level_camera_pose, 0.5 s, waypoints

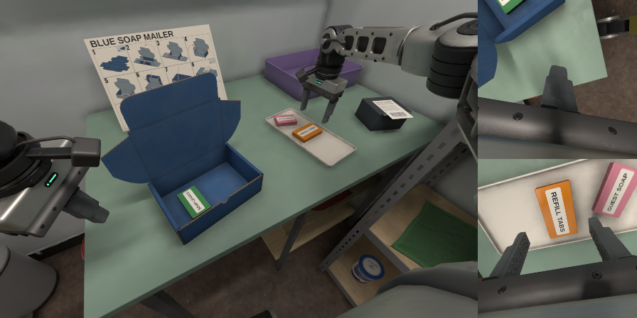R 243 356 557, 0 100 0, -57 0 82, 79. L -224 288 157, 14 98 11, -9 13 -99, 0. Base. Head -20 46. Camera 451, 0 72 70, 100 0 0
R561589389500600500443500582079 L444572289514598511491513401000 B500500500 E500500

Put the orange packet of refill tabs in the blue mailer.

R561602389500600500442500582074 L444572289513598511491512401000 E505498
